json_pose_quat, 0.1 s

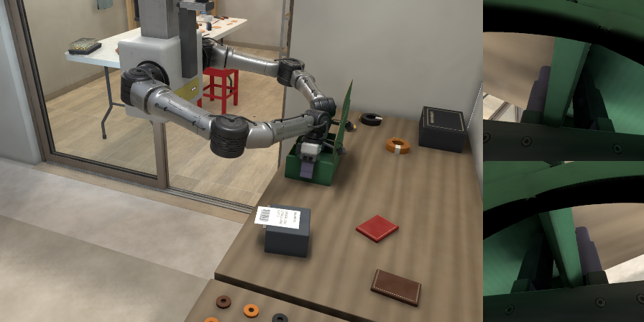R 598 -126 35, 1 -33 -94, 2 -94 33, 28. L 591 112 32, -1 32 -95, 2 -95 -32, 26. Base. Camera 802 -1311 739, -30 82 -49, 93 36 3
{"right": {"position": [0.598, -0.126, 0.035], "rotation": [0.167, 0.986, 0.010, 0.003], "gripper": 0.028}, "left": {"position": [0.591, 0.112, 0.032], "rotation": [0.160, -0.987, -0.012, 0.001], "gripper": 0.026}, "base": [0.000, 0.000, 0.000]}

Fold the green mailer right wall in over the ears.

{"right": {"position": [0.596, -0.130, 0.017], "rotation": [0.172, 0.985, 0.009, 0.002], "gripper": 0.026}, "left": {"position": [0.590, 0.113, 0.029], "rotation": [0.174, -0.985, -0.012, 0.002], "gripper": 0.018}}
